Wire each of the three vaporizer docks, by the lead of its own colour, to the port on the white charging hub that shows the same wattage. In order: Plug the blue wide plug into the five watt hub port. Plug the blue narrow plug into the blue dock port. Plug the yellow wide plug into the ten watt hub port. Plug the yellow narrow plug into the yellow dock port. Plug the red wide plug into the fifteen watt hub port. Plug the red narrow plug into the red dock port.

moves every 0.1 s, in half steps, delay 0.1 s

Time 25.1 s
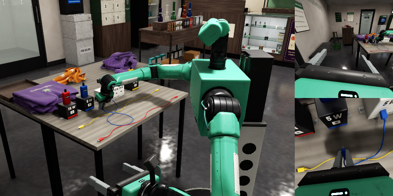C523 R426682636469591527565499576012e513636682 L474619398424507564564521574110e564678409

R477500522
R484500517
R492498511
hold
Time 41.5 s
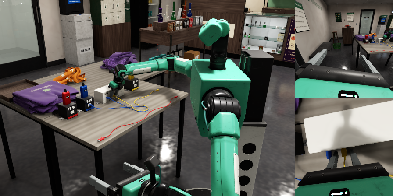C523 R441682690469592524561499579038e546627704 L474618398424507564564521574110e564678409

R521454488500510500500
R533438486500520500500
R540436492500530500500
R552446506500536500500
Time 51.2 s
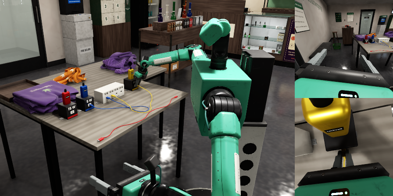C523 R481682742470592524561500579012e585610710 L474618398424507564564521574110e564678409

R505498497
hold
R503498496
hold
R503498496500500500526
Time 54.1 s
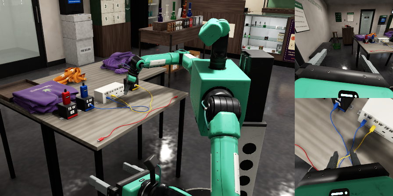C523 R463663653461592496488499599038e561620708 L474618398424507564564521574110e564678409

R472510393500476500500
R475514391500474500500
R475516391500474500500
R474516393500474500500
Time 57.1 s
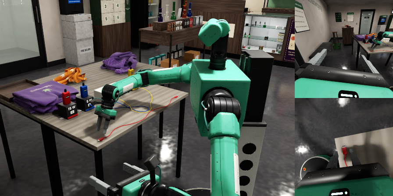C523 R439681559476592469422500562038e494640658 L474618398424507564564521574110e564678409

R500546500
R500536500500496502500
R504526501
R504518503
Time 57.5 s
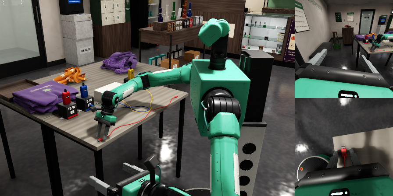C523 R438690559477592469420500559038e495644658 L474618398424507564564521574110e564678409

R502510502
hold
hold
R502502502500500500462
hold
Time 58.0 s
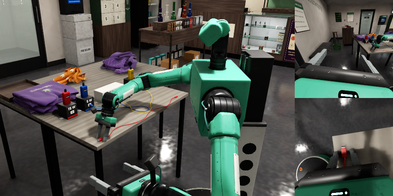C523 R439691559477592468420500559038e496645658 L474618398424507564564521574110e564678409

R500500502
R497496504500502500500
R500474502500506500500
R495448505500510500500
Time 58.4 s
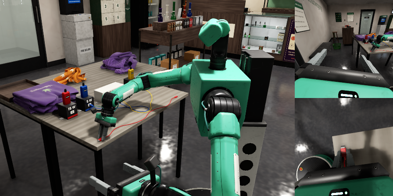C523 R438691559477592468420500560016e496645658 L474618398424507564564521574110e564678409

R471440525500518500500
R441452549500526500500
R420468566500530500500
R413480568502530502500
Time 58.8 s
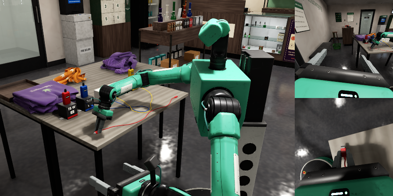C523 R432681564473592472428500570016e494640659 L474618398424507564564521574110e564678409

R411486570502528502500
R414486573500528502500
R423488579500530502500
R435488591502534502500
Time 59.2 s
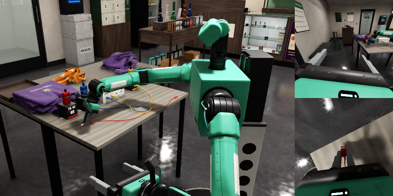C523 R413678579468592478445500583016e494637659 L474618398424507564564521574110e564678409

R464490601500536500500
R497494607500536500500
R530498606502534502500
R554500598502532502500
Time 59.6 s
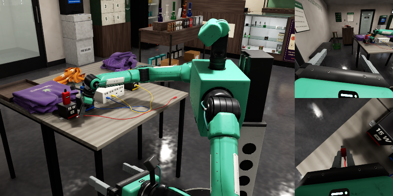C523 R404676600463592487468500595016e497635665 L474619398424507564564521574110e564678409

R568504591500530500500
R572504590498528498500e566494570
R572504590500528498500e568492567
R572504590500528498500e571490563
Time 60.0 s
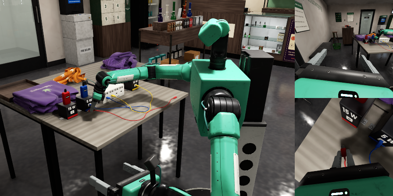C523 R417677620460592496490500600016e510635681 L474618398424507564564521574110e564678409

R574506590500528500500
R572504590500526500500
R572504590500526500500
R572502590500528498500
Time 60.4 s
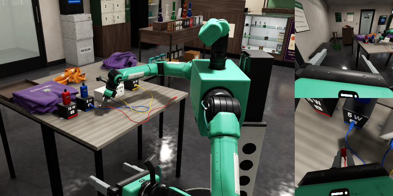C523 R433678639460592505511500599016e527632694 L474618398424507564564521574110e564678409

R574504590500528498500
R574504590500528500500
R574504590500528500500
R574504590500528500500
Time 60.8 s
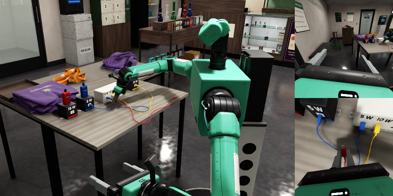C523 R448679658462592513531500595016e546628704 L474618398424507564564521574110e564678409

R574504590500528500500
R566504587498528500500
R541506582500526498500
R510510573500524498500
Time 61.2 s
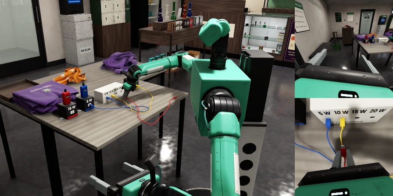C523 R463680677466592520550500587016e564621709 L474618398424507564564521574110e564678409

R486508552500518500500
R475504534
R475500522502502500500
R481498515
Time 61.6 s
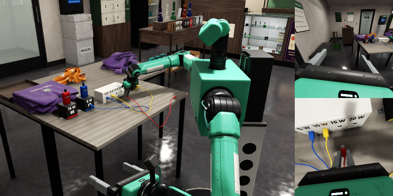C523 R462682689469592524561500579016e565621709 L474618398424507564564521574110e564678409

R490498508
hold
hold
hold
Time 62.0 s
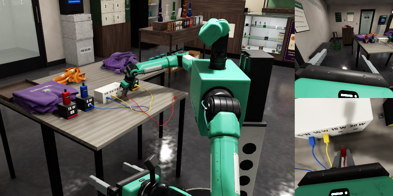C523 R459682691469592524561500579016e563622709 L474618398424507564564521574110e564678409

hold
hold
R500500498
hold
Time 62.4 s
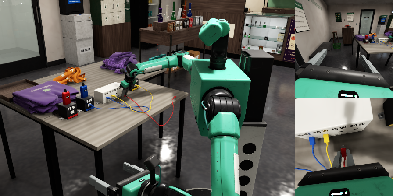C523 R459682691469592524561500579016e563622709 L474618398424507564564521574110e564678409

R502498498
hold
hold
R487498514500502500500
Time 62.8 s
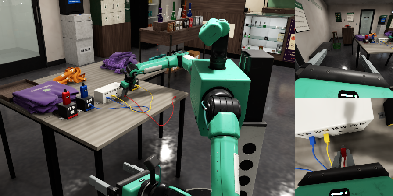C523 R459682691469592524561500579016e563622709 L474618398424507564564521574110e564678409

R473500525
R466500526
R471500525e474502495
R478498520
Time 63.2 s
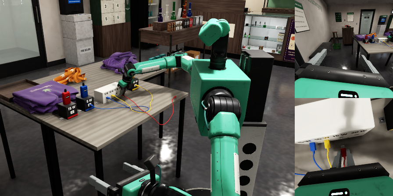C523 R454682695469592524561500579016e560623708 L474618398424507564564521574110e564678409

R483496515
R487498512
R490498510
R490498508
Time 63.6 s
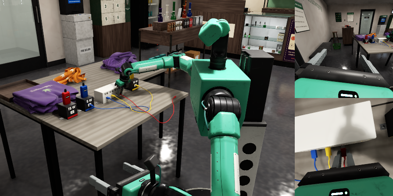C523 R450682698469592524561500579016e556624707 L474618398424507564564521574110e564678409

R488498510
R485498511
R485498513
hold
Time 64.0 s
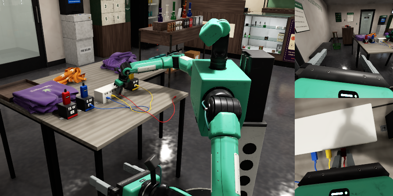C523 R449682699470592524561499579016e555624707 L474618398424507564564521574110e564678409

R492498509
hold
hold
hold
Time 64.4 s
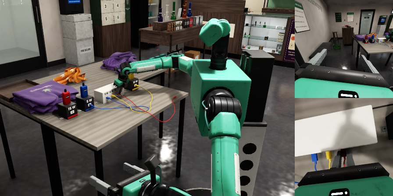C523 R448682700471593524561499579016e554624706 L474618398424507564564521574110e564678409

hold
hold
R497498504
R504498501
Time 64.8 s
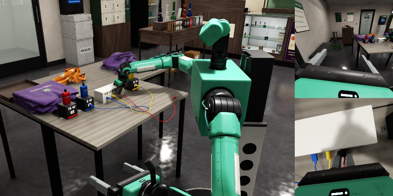C523 R448682700471593524561499579016e554624707 L474618398424507564564521574110e564678409

R504498499
hold
hold
hold
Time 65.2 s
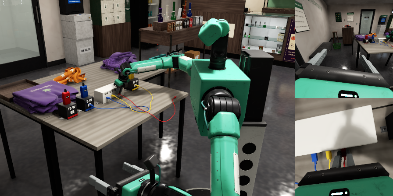C523 R448682700469592524561500579016e555624707 L474618398424507564564521574110e564678409

hold
hold
hold
hold
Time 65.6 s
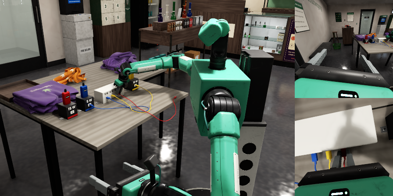C523 R448682700469592524561500579016e555624707 L474618398424507564564521574110e564678409

hold
hold
R504498499500500500522
hold
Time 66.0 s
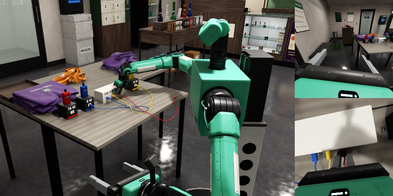C523 R448682700469592524561500579016e555624707 L474618398424507564564521574110e564678409

hold
hold
hold
hold
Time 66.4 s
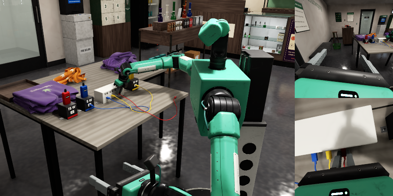C523 R448682700469592525561500579016e555624707 L474618398424507564564521574110e564678409

hold
hold
R504490499500502500500
R514466491500504500500
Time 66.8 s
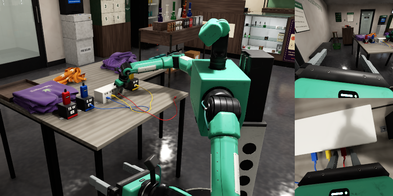C523 R449682700469592525561500579038e556624707 L474618398424507564564521574110e564678409

R527444485500512500500
R546430483500524500500
R567430489502532500500
R588446497502536500500
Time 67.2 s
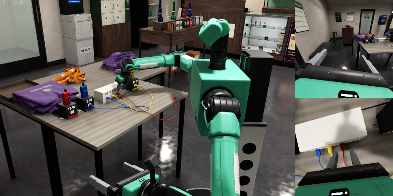C523 R454672697471592527569500573038e559621708 L474618398424507564564521574110e564678409

R605464507500538500500
R614476512500538500500
R615484515500536500500
R618490513502536498500
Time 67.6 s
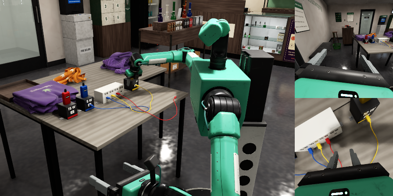C523 R475663697479591535585500552038e573615710 L474618398424507564564521574110e564678409

R620498514502538498500
R618508513500538500500e586464489
R616516513500538500500e583466484
R616522513500538498500e581466481
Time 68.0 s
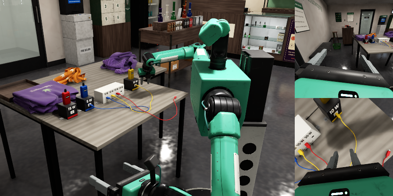C523 R499663700489591541596500527038e592606709 L474618398424507564564521574110e564678409

R614526512500536498500e580464477
R612530512500536500500e575462472
R612534510500536500500e569466469
R608536509502536500500e567470469
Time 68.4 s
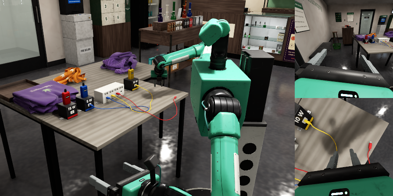C523 R523669702500591543600500500038e610598703 L474618398424507564564521574110e564678409

R600536508502534500500
R588532507500530498500
R570526506500524498500
R552522504500516500500
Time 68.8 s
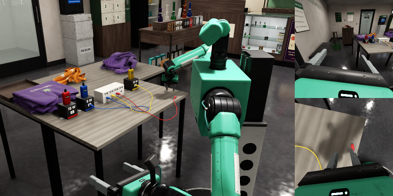C523 R545676704511590542597500475038e623592697 L474618398424507564564521574110e564678409

R534514503500510500500
R516504501500506500500
R506500501
hold
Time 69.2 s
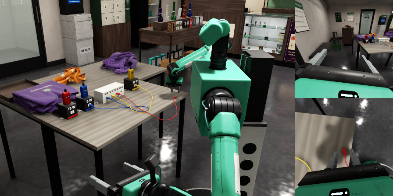C523 R552680704515590541594500467038e626590694 L474618398424507564564521574110e564678409

hold
R502522502500496500500
R502544502500492500500
R502546502500492500500e485512511
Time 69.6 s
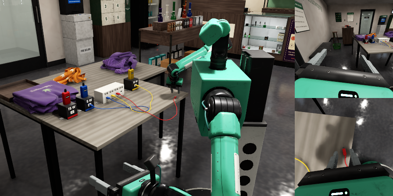C523 R552683705514590541595500468038e626590695 L474618398424507564564521574110e564678409

R502538502500494500500
R502530500
R502522500
hold
